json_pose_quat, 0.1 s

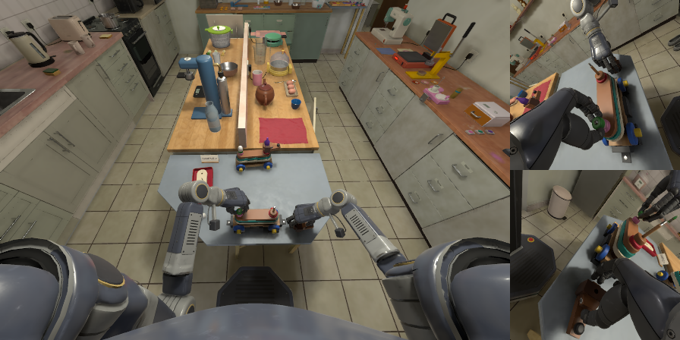R 348 -200 35, 0 0 -100, -3 100 0, 57, tips 15 10 124, 24 83 125, 6 83 125, -10 40 66, -22 39 59. L 366 63 148, 0 0 -100, -37 93 0, 16, tips 15 -31 124, 24 -63 126, 6 -62 125, -10 -42 56, -22 -42 51. Base. Head 0 54. Camera 105 -1 795, 58 0 -81, 0 -100 0
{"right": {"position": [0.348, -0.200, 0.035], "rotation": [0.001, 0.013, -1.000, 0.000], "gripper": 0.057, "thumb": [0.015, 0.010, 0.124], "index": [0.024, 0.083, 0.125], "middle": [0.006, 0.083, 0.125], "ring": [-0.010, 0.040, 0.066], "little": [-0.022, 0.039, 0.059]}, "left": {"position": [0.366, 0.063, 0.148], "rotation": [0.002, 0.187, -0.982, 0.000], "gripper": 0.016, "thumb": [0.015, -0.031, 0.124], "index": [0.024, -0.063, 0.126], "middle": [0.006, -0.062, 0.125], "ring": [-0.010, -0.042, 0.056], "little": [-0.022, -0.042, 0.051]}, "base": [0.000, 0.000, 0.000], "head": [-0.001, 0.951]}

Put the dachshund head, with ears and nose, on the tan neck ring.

{"right": {"position": [0.347, -0.200, 0.035], "rotation": [0.000, 0.013, -1.000, -0.001], "index": [0.024, 0.082, 0.125], "little": [-0.021, 0.039, 0.059]}, "left": {"position": [0.366, 0.064, 0.142], "rotation": [0.002, 0.187, -0.982, -0.001], "gripper": 0.001, "thumb": [0.017, -0.047, 0.120], "index": [0.022, -0.053, 0.123], "middle": [0.006, -0.055, 0.122], "ring": [-0.010, -0.042, 0.057], "little": [-0.021, -0.041, 0.051]}, "head": [-0.002, 0.949]}
